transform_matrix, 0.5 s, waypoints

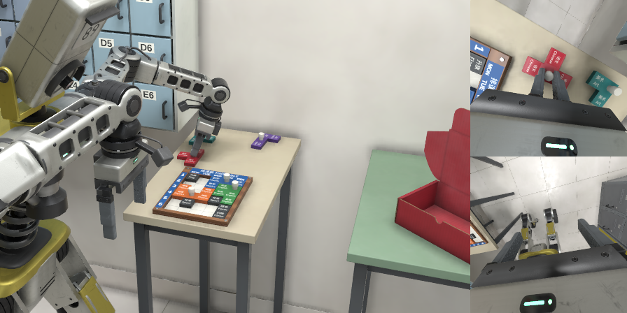R 303 -158 1110, 0 0 -100, 0 -100 0, 110. L 139 637 830, -33 -9 -94, -25 97 0, 16. Base. Camera 747 -1018 1709, -25 86 -45, 96 29 2
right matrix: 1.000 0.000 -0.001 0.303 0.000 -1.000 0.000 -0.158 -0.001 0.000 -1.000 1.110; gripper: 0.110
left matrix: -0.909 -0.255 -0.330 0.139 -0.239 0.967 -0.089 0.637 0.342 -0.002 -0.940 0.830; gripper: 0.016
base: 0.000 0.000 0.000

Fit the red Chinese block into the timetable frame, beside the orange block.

left matrix: -0.909 -0.255 -0.330 0.149 -0.239 0.967 -0.089 0.616 0.341 -0.002 -0.940 0.880; gripper: 0.000
